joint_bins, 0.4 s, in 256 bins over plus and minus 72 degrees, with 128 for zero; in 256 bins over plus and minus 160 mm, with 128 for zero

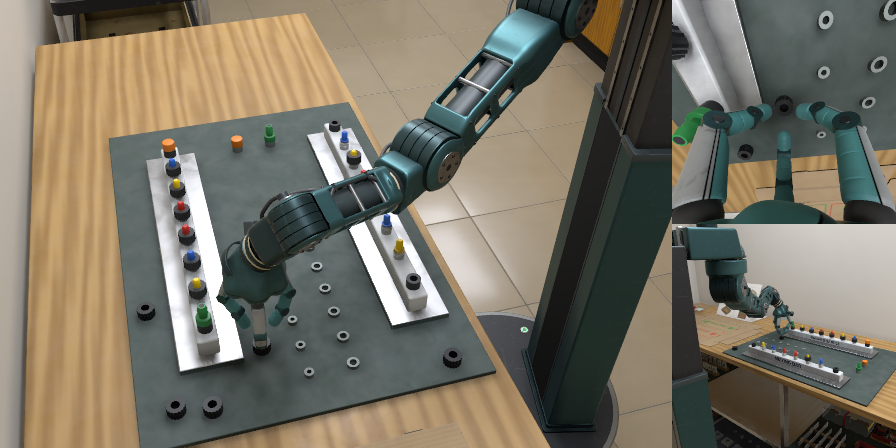R joints -44 59 44 -36 -86 -116, 561 367 924, 0 0 -100, -91 40 0, 34, tips 0 -25 152, 22 13 152, -22 13 152. Torso joints 642. Base. Camera 468 1140 1804, -2 -75 -66, -100 3 0

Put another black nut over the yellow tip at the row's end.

128 128 121 128 134 132 59 128 128 128 128 128 128 128 128 128 128 128 128 128
